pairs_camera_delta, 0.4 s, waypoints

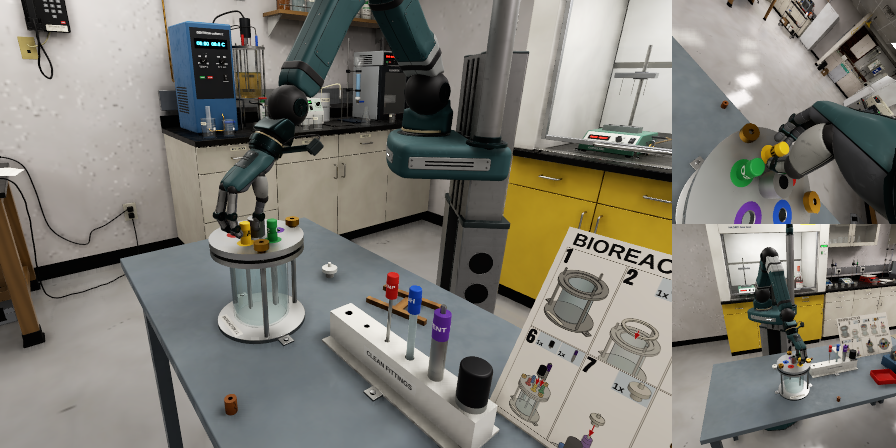R -164 5 723, -3 94 34, -70 22 -68, 25, tips 15 27 125, 25 67 125, 6 67 125. Base. Camera 478, 1 -94 -35

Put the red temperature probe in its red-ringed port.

position x=+2 y=-17 z=-8 grip=+6 thumb thumb_x=+0 thumb_y=-3 thumb_z=+0 index index_x=-1 index_y=+3 index_z=+0 middle middle_x=+0 middle_y=+3 middle_z=+0 | base forward=+0 left=+0 turn_left=+0.0
